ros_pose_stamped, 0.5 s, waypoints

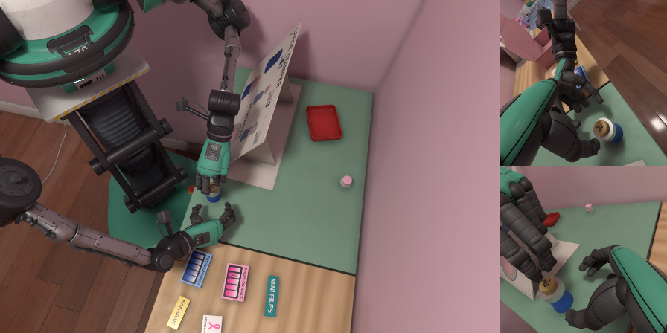R 414 76 57, -62 51 -59, 64 77 0, 62, tips 15 8 124, 24 86 126, 6 85 125, -10 40 66, -21 39 60. L 362 110 124, 0 -1 -100, -58 81 -1, 50, tips 15 -14 124, 24 -80 126, 6 -79 125, -10 -40 66, -22 -39 60. Base. Camera 723 -54 939, -35 29 -89, 62 79 2
right_pose: {position: {x: 0.4137, y: 0.0758, z: 0.0567}, orientation: {x: -0.303, y: -0.840, z: -0.151, w: 0.424}}
right_gripper: {position: 0.0622}
right_thumb: {thumb_x: 0.0152, thumb_y: 0.0082, thumb_z: 0.1243}
right_index: {index_x: 0.0239, index_y: 0.0856, index_z: 0.1256}
right_middle: {middle_x: 0.0060, middle_y: 0.0853, middle_z: 0.1253}
right_ring: {ring_x: -0.0097, ring_y: 0.0402, ring_z: 0.0665}
right_little: {little_x: -0.0214, little_y: 0.0389, little_z: 0.0600}
left_pose: {position: {x: 0.3624, y: 0.1096, z: 0.1243}, orientation: {x: 0.306, y: -0.952, z: 0.007, w: 0.001}}
left_gripper: {position: 0.0502}
left_thumb: {thumb_x: 0.0150, thumb_y: -0.0143, thumb_z: 0.1245}
left_index: {index_x: 0.0238, index_y: -0.0797, index_z: 0.1255}
left_middle: {middle_x: 0.0064, middle_y: -0.0792, middle_z: 0.1254}
left_ring: {ring_x: -0.0099, ring_y: -0.0402, ring_z: 0.0661}
left_little: {little_x: -0.0216, little_y: -0.0392, little_z: 0.0597}
base: {forward: 0.0000, left: 0.0000, turn_left: 0.000}

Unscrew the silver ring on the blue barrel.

right_pose: {position: {x: 0.4079, y: 0.0806, z: 0.0503}, orientation: {x: -0.305, y: -0.840, z: -0.152, w: 0.423}}
right_thumb: {thumb_x: 0.0153, thumb_y: 0.0078, thumb_z: 0.1243}
right_middle: {middle_x: 0.0060, middle_y: 0.0854, middle_z: 0.1254}
right_ring: {ring_x: -0.0098, ring_y: 0.0405, ring_z: 0.0662}
right_little: {little_x: -0.0212, little_y: 0.0389, little_z: 0.0601}
left_pose: {position: {x: 0.3623, y: 0.1094, z: 0.1244}, orientation: {x: 0.306, y: -0.952, z: 0.007, w: 0.001}}
left_thumb: {thumb_x: 0.0151, thumb_y: -0.0142, thumb_z: 0.1244}
left_index: {index_x: 0.0238, index_y: -0.0797, index_z: 0.1256}
left_middle: {middle_x: 0.0063, middle_y: -0.0794, middle_z: 0.1254}
left_ring: {ring_x: -0.0107, ring_y: -0.0403, ring_z: 0.0661}
left_little: {little_x: -0.0214, little_y: -0.0393, little_z: 0.0597}
base: {forward: 0.0000, left: -0.0001, turn_left: 0.000}
